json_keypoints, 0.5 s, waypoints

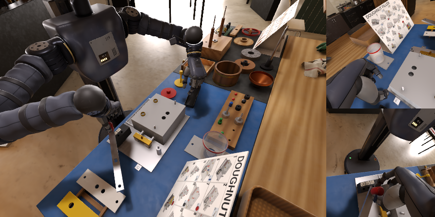R 384 -240 162, 11 -9 -99, -76 63 -14, 8, tips 20 31 124, 24 61 125, 7 46 62, -11 43 56, -22 42 51. L 516 90 169, -16 -27 -95, -86 50 0, 18, tips 15 -24 125, 15 -70 126, 7 -43 74, -10 -40 66, -21 -39 59. Base. Camera 762 -371 625, -43 50 -75, 80 60 -5
{"right": {"points": [370.2, -229.8, 281.0, 394.2, -249.0, 164.2, 373.0, -231.3, 160.3], "thumb": [20.0, 30.5, 124.5], "index": [24.2, 61.4, 124.8], "middle": [6.6, 45.5, 62.4], "ring": [-10.5, 42.9, 56.1], "little": [-22.2, 42.2, 50.8]}, "left": {"points": [534.6, 122.0, 283.1, 499.6, 99.2, 169.1, 532.3, 80.2, 169.1], "thumb": [15.0, -24.0, 124.6], "index": [15.3, -70.1, 125.6], "middle": [6.7, -43.4, 73.7], "ring": [-9.6, -40.4, 65.9], "little": [-21.4, -38.6, 59.0]}, "base": [0.0, 0.0, 0.000]}

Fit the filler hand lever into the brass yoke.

{"right": {"points": [329.6, -196.1, 287.5, 358.0, -202.8, 170.7, 338.8, -198.3, 167.5], "thumb": [24.5, 63.1, 110.2], "index": [19.8, 37.8, 114.5], "middle": [6.7, 45.5, 62.3], "ring": [-10.3, 42.7, 56.0], "little": [-21.8, 42.2, 50.7]}, "left": {"points": [534.4, 122.2, 283.3, 499.6, 99.2, 169.2, 531.9, 80.5, 169.3], "thumb": [15.2, -24.1, 124.6], "index": [15.3, -69.5, 125.4], "middle": [6.7, -43.6, 73.9], "little": [-21.2, -38.6, 59.0]}, "base": [0.1, 0.0, 0.000]}
